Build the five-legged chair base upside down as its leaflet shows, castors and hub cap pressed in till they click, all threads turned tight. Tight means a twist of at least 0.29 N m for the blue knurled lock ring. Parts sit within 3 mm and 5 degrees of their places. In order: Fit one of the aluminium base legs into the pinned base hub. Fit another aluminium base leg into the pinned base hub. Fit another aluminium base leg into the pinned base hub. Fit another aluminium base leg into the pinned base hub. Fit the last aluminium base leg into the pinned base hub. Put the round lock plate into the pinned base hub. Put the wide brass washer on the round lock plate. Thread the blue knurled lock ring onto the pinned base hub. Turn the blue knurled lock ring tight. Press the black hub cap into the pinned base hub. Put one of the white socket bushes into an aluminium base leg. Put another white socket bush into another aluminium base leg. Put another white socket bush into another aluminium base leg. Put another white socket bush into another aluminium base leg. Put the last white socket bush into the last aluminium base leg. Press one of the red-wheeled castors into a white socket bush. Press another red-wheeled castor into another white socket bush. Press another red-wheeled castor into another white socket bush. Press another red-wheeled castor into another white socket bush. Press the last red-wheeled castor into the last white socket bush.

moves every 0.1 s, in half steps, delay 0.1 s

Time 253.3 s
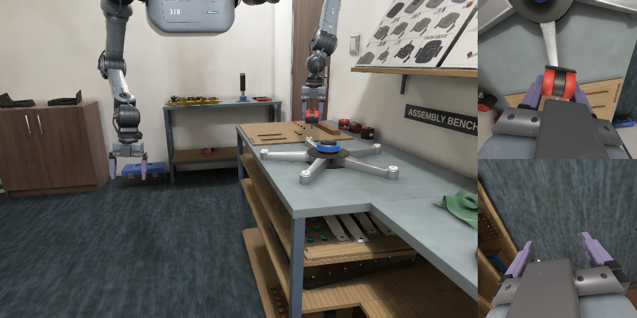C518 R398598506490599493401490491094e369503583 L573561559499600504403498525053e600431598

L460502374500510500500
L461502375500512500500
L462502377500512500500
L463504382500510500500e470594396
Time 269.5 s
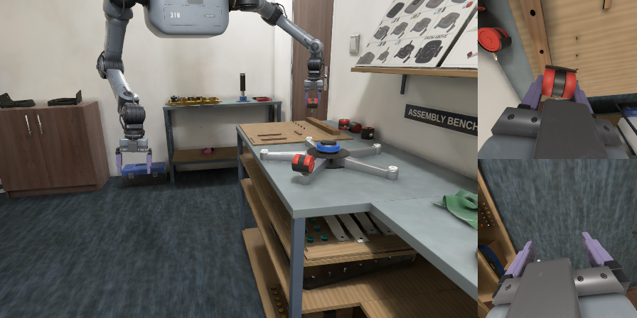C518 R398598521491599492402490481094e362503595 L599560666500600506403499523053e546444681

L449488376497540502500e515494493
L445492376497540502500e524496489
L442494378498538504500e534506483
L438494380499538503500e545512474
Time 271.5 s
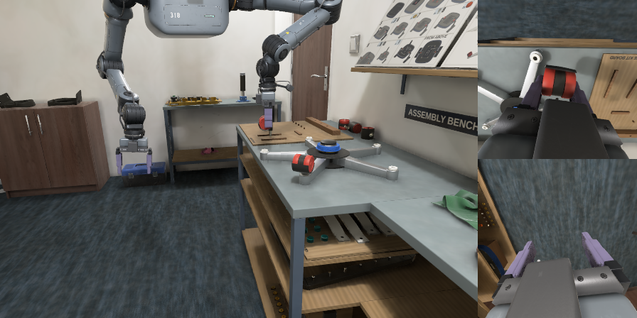C518 R398598521491599492402490481094e362503595 L524563545500600501508499600053e586455571

L427518442499526498500e435524416
L451512460499518498500e453518449
L475506480498510501500e476508477
hold
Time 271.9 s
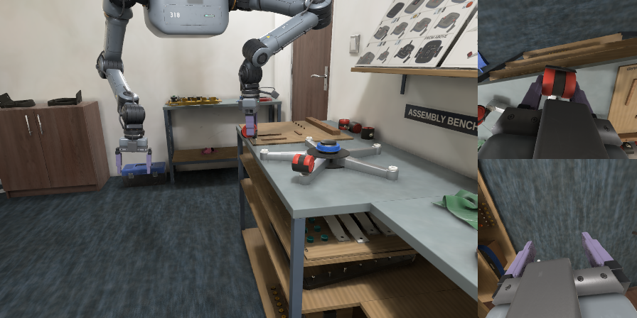C518 R398598521491599492402490481094e362503595 L509567534501600500525500597053e572461551

hold
hold
L518502498
L536502496
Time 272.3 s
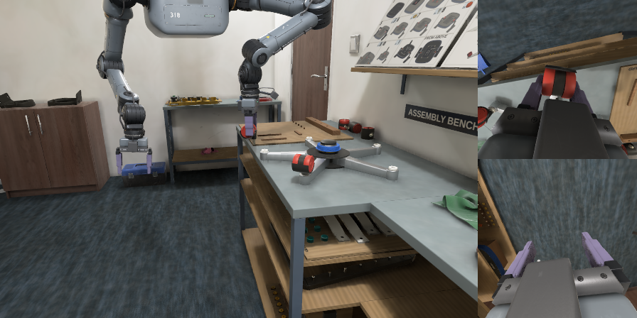C518 R398598521491599492402490481094e362503595 L510567534500600500526500597053e572461550

L546502497
L544504498
L528512499
L511518498
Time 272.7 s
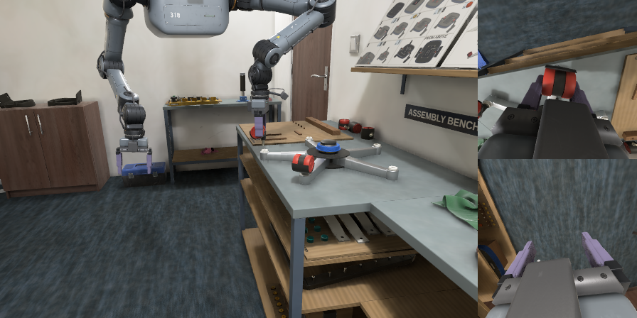C518 R398598521491599492402490481094e362503595 L519568533500600500525500597053e577459556

L503518501
L499514503
L497508499
L497504495
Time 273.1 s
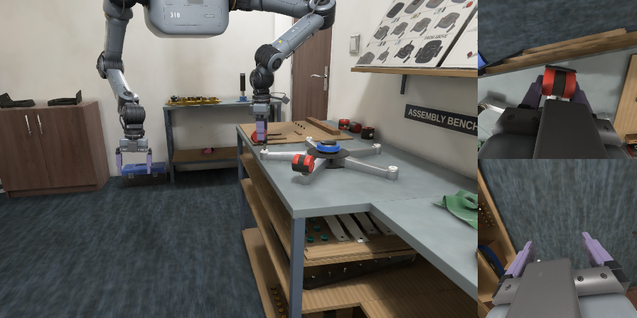C518 R398598521491599492402490481094e362503595 L520572533500600500525500597053e577461557

L502502496
L506502498
L504502502
L499502503
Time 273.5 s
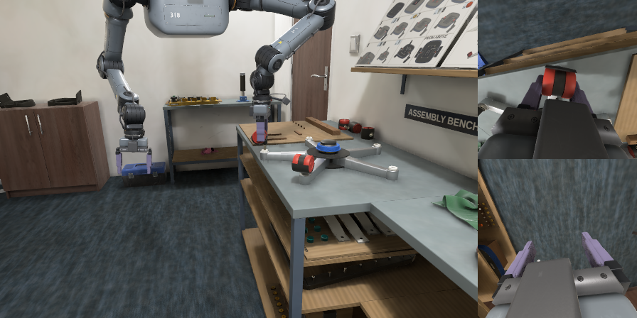C518 R398598521491599492402490481094e362503595 L520573533500600500526500597053e577461557

L498504501
L500506500
L500516500
L500524500
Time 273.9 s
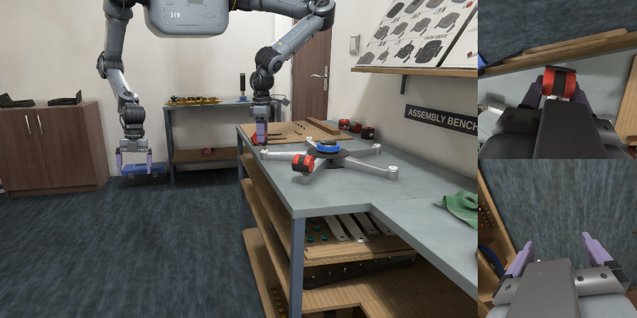C518 R398598521491599492402490481094e362503595 L520574533500600500525500597053e577462557

L499526503502500499500
L500524504503500501500
L500526507e494510499
L501532509
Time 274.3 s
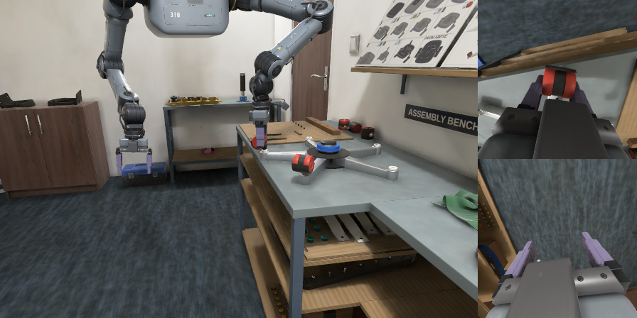C518 R398598521491599492402490481094e362503595 L519577533500600501525499597053e575464556

L501534509
hold
hold
L502524506
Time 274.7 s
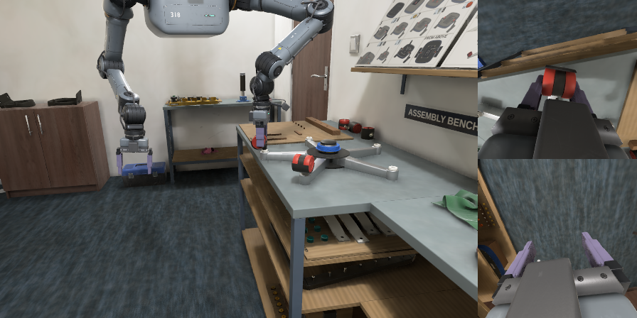C518 R399599521491599492402490481094e362503595 L519578533499600501526500597053e575464556

L502514503
L503504501499500498500
L502498499
L502496499
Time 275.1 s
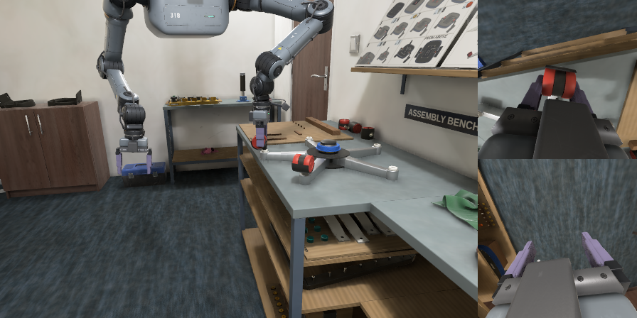C518 R398598521491599492402490481094e362503595 L519578533499600501526500597053e575464557

hold
hold
L502496499499500498511
hold
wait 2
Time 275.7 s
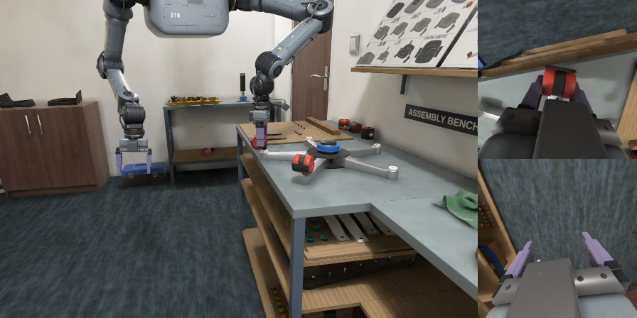C518 R398598521491599492402490481094e362503595 L519577533500600500526500597059e575464557

hold
hold
L500486500
L500460500
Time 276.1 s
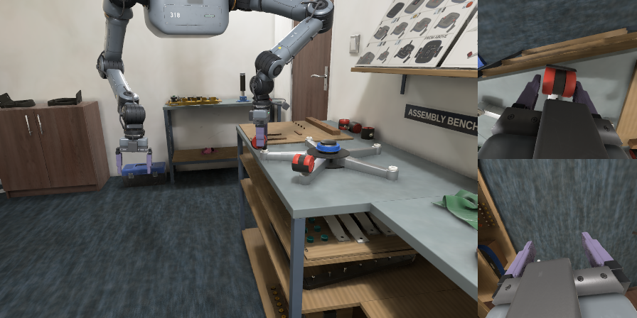C518 R398598521491599492402490481094e362503595 L520577533500600500526500597064e575464556

L504440502500498500500
L506428506500494500500e517456504
L526430526500476496500
L556444559500448493500
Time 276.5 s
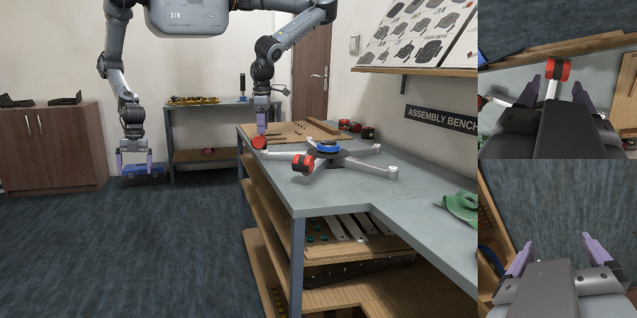C518 R398598521491599492402490481094e362503595 L521563534501600499521500598064e579457557

L580460584499428491500
L589472595496420490500
L589478595494420490500e545476630
L589484595494420490500e534472639
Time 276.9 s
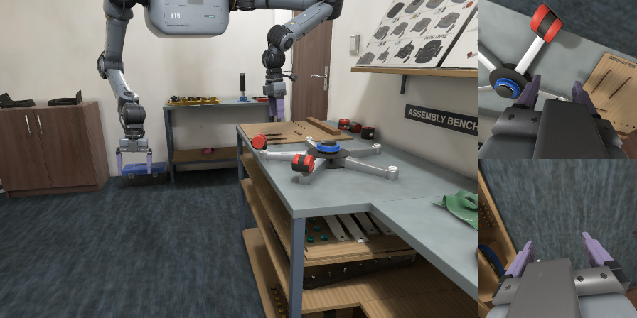C518 R398598521491599492402490481094e362503595 L538554553507600500467503594064e590450578

L591488594491422489500
L592492596491424489500
L590496597489424490503
L589498595487426491500
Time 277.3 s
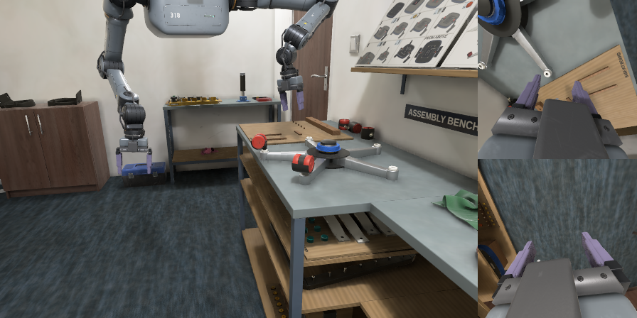C518 R398598521491599492402490481094e362503595 L558551574516599499420513558064e595445613

L590500597486426490500
L593500597484426489500
L592498596482428490500
L592498596482428490500
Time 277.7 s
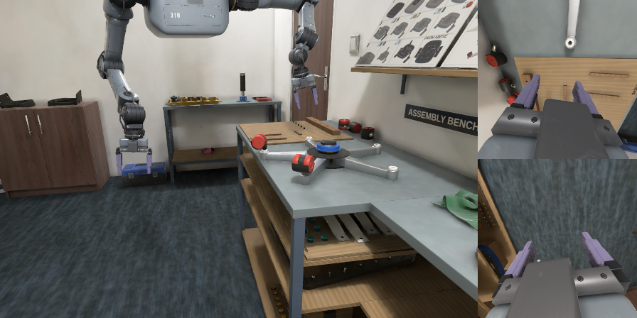C518 R398598521491599492402490481094e362503595 L578551595523597499403523503067e582437650

L591502594480428491500e424476582
L591506594477428491500e430490568
L589512595477428491503e442500551
L589518595476430492500e453506537
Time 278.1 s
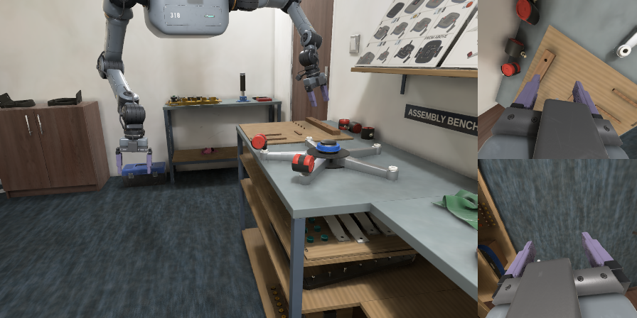C518 R398598521491599492402490481094e362503595 L599552617530595499419525447067e566432669

L588522591475430490500e463520528
L587528592475430490500e469534522
L585534588473434491500e473548517
L580538584473438491500e482554509
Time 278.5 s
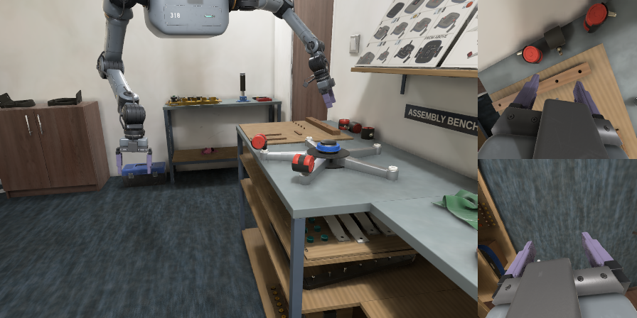C518 R398598521491599492402490481094e362503595 L618558638537593499461515409070e557436675

L566536570477448493500
L548530550482462495500
L528518529491478496500
L511506510496492498500
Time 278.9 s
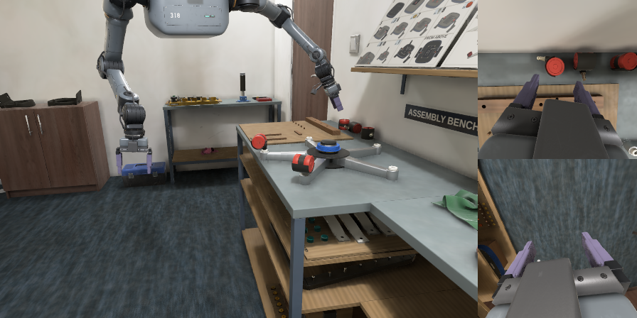C518 R398598521491599492402490481094e362503595 L631565652542591498496500400070e554447676

hold
L499500498
hold
L506512501
L516530499
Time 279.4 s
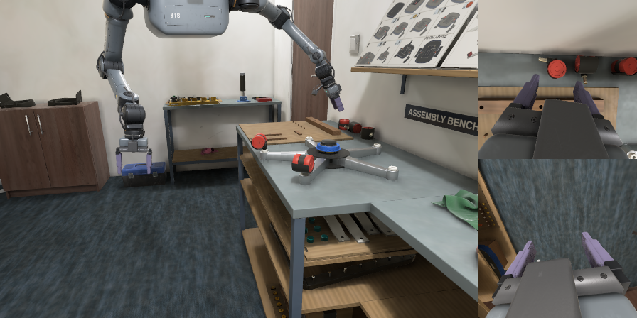C518 R398598521491599492402490481094e362503595 L632566652543590498498499400070e554448676

L525542498501500502500e519540478
L528546499503498501500e502566480
L524546501e480582484
L516544499500500500500e479578482
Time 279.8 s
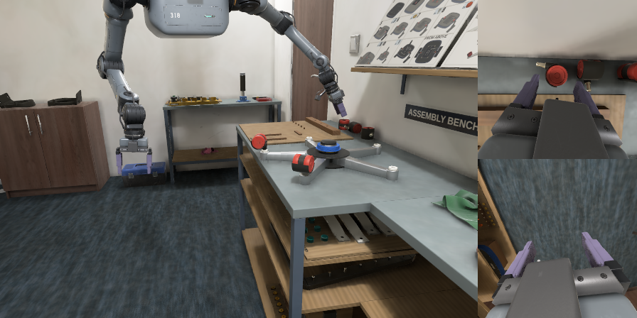C518 R399598521491599492402490481094e362503595 L637574652543591499498500400070e556458672

L512534500e487560483
L512524500e492542484
L508516502e495526489
L503506501e500510496
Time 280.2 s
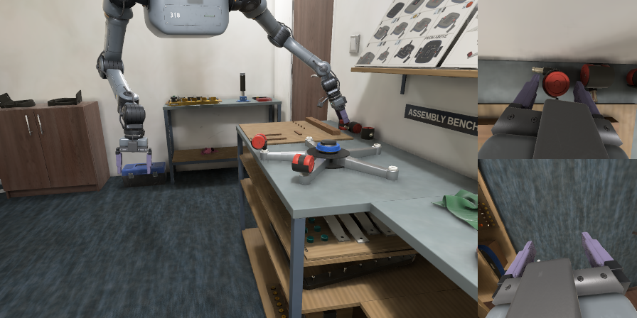C518 R398598521491599492402490481094e362503595 L640582652542591499498500400070e553472668

Le500502500
hold
L500500500500500500460
L500500500500500500460
L500500500500500500460
hold
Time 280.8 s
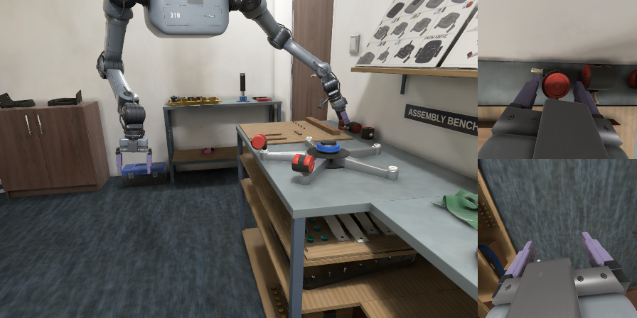C518 R398598521491599492402490481094e362503595 L640583652542591499498500400070e553473668

hold
L500500500500500500460
L500500500500500500490
L500500500500500500490
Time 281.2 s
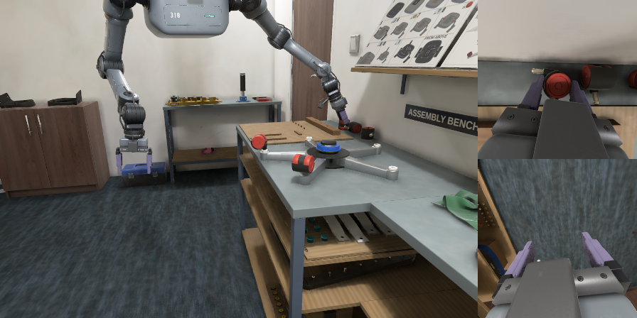C518 R398598521491599492402490481094e362503595 L640583652542591499498500400053e553473668

L500500500500500500490
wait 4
L500476500
L496450498501504502500
L479432490502520506500
L457424480504540510500
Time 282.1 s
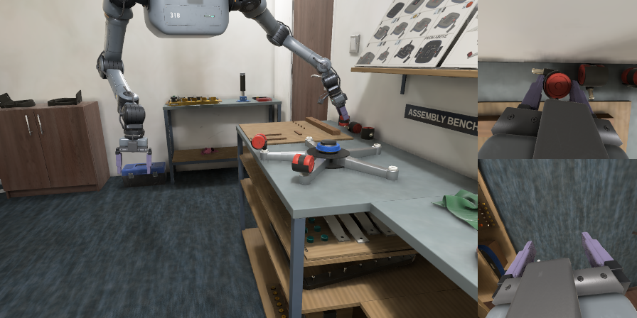C518 R398598521491599492402490481094e362503595 L639575652541591499495501400053e552470670

L430438469504560514500
L411460457504576517500
L401480452501584513500
L395496451498586511500
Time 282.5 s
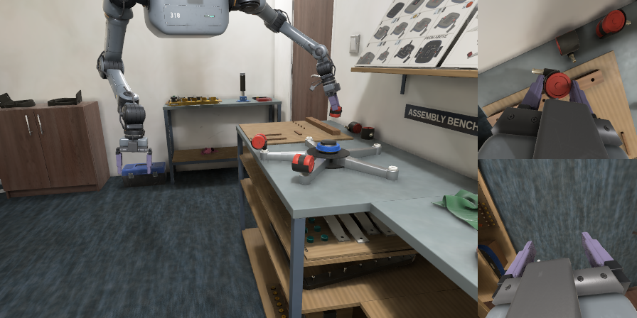C518 R398598521491599492402490481094e362503595 L623563644528595484448501415053e550453678

L393506452493588507500e497466507
L396514452488586503500
L403528455486580500500
L412540459483572496500
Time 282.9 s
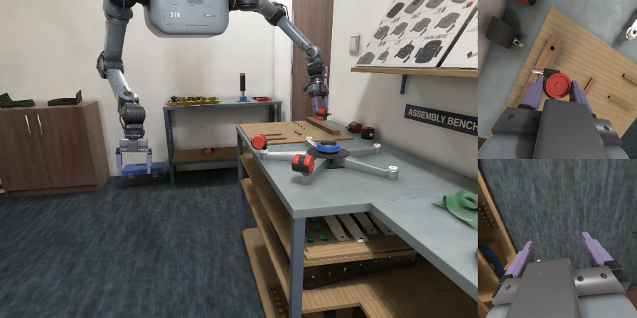C518 R398598521491599492402490481094e362503595 L600565633508594467407495464053e549444679

L436538470485552495500e512520492
L459528484489532498500e493530500
L480514491494516499500e489522502
hold
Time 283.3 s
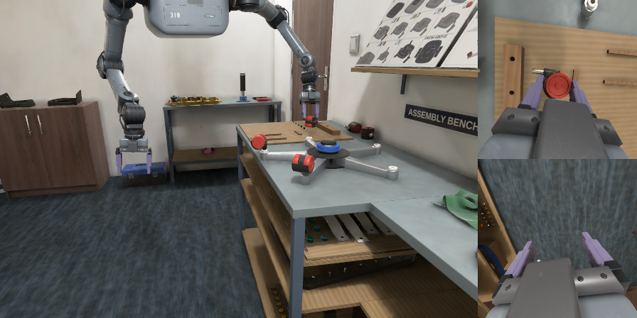C518 R398598521491599492402490481094e362503595 L588573628497590457400496499053e550447678

L501500502
hold
hold
L500500500
L502508499e488520503
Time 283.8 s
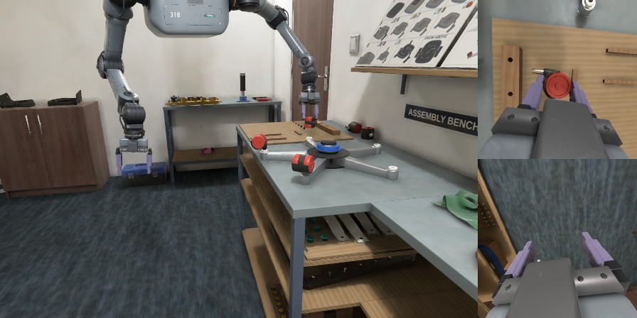C518 R398598521491599492402490481094e362503595 L587573628497590457400496500053e550448678

L503522501e474546504
L500528500e471558502
L497526499e476548499
L500518500e482536497
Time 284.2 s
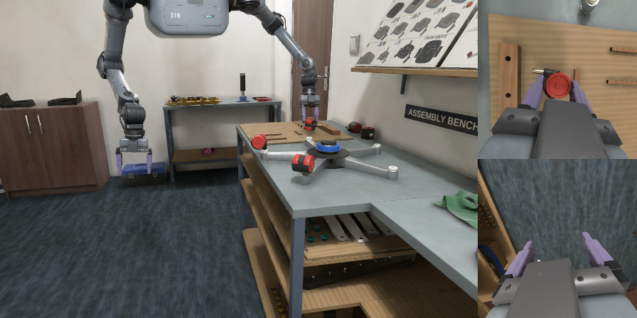C518 R398598521491599492402490481094e362503595 L588577628497590457400496500053e545457679

L500514500e486528497
L500510500e493518497
Le499506498
hold
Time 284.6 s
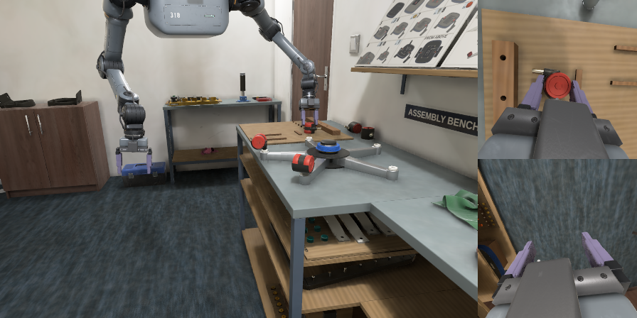C518 R398598521491599492402490481094e362503595 L587580627497590457400496500053e542463678

hold
hold
L500502500500500500511
hold
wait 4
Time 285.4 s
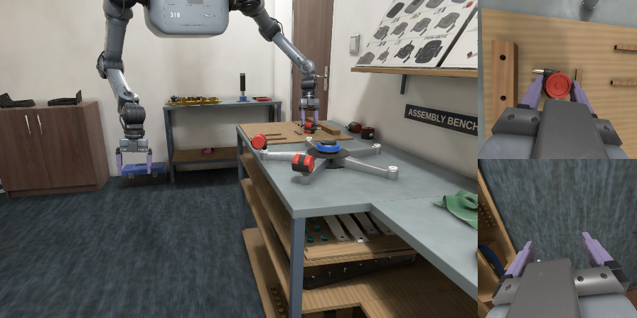C518 R398598521491599492402490481094e362503595 L587581628497590457400496500063e542463678

L502486506
L502464518
L503444527509500499500
L504428533522500498500e512416516
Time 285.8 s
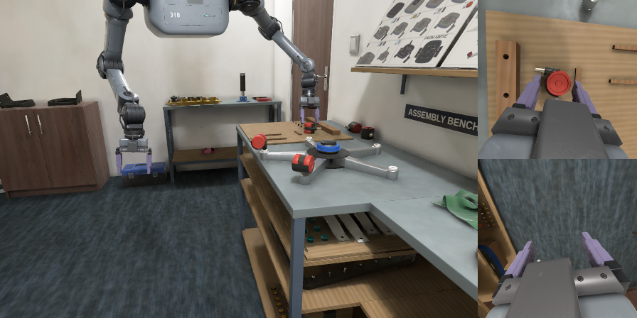C518 R398598521491599492402490481094e362503595 L588577629497590457400496500064e542460679

L504430528534502497500e542392502
L502446518541502498500e549416488
L500468507534500497500e532458487
L499488503e515486493
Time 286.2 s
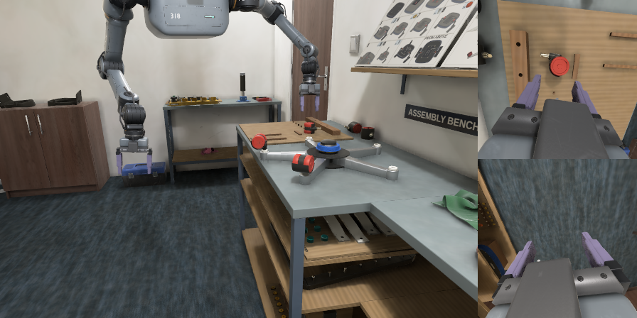C518 R399598521491599492402490481094e362503595 L588563635498598480400498500064e548441680

L499500503504500500500
hold
hold
B502498501
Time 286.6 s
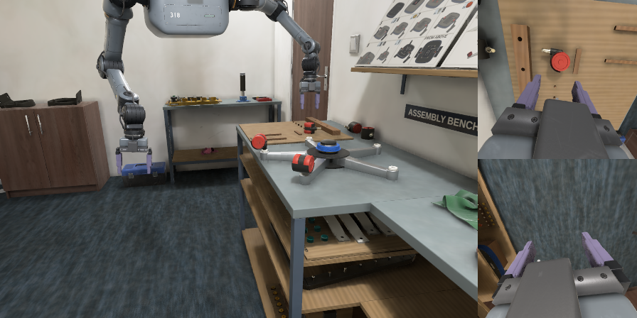C518 R398598521491599492402490481094e362503595 L588561636499599487400499499064e550439679

B506494505
B513488510
B520481515
B526475520
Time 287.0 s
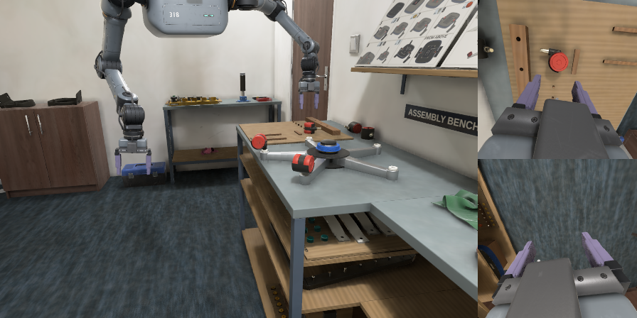C518 R398599517491599492403490480094e361503590 L586561635499599487400499498064e547439677

B532470524
B537466527
B541462531
B544459534
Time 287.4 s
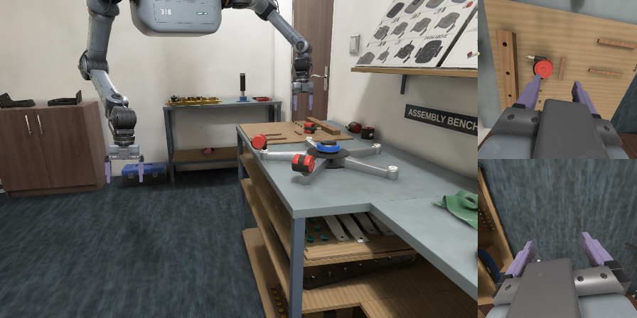C518 R397598496492599492404490473094e354503566 L576561627500599487400499491064e534439666

B547456536
B548455536
B549455537
B549455537
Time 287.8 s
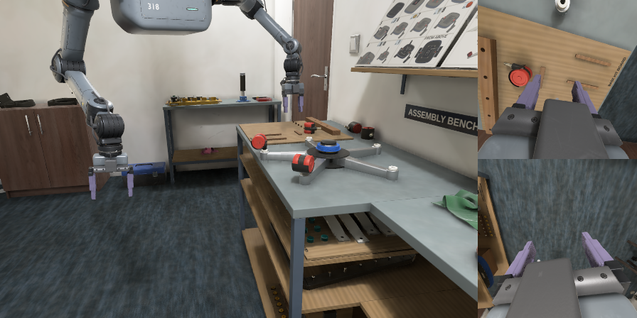C518 R398598463493599491408490463094e348503529 L562561613502599487402499480064e516439648

B547456536
L500500500 B545459534
B542462532
B538465529
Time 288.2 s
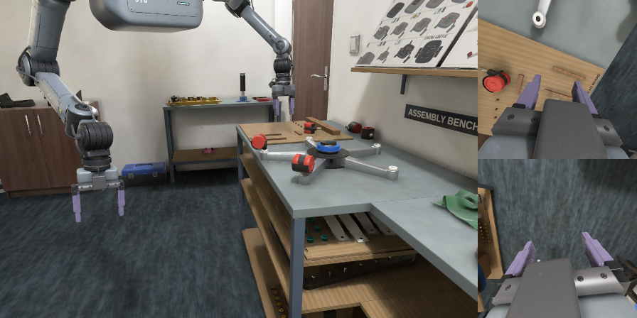C518 R403598430494599490413489452094e347503490 L549561598503599487405499469064e499439628

B533469525
B527474521
B521479517
B515485512
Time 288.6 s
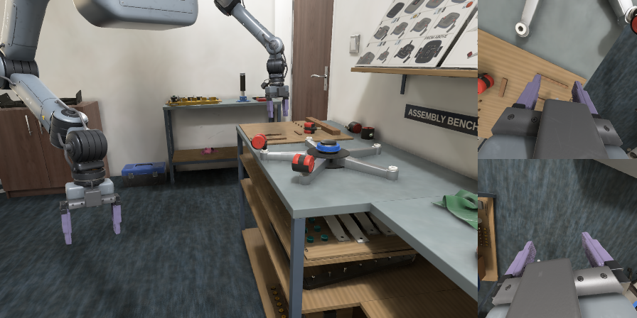C518 R410598407495599489417490446094e348503463 L542561586504599488408499461064e489439612

B509492506
hold
hold
hold
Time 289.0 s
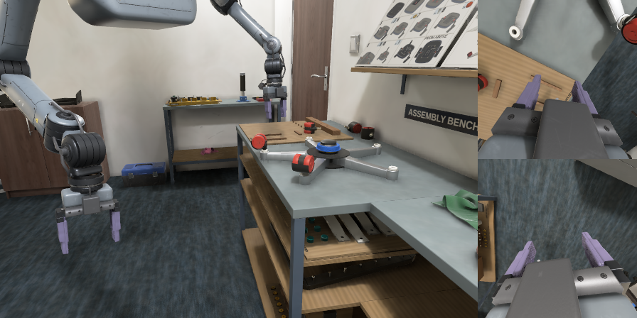C518 R412598401495599489418490444094e349503455 L540561582504599488409499459064e487439607

hold
hold
hold
hold
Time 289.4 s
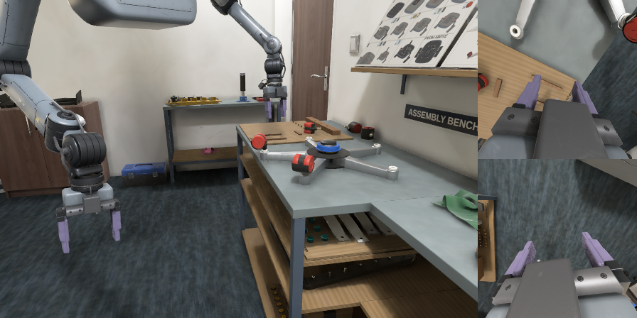C518 R412598402495599489418490444094e349503455 L540561583504599488409499459064e487439607

L496502527503518493500
L495506555505540485500
L499508584509562477500
L510508598513578473504e493480500
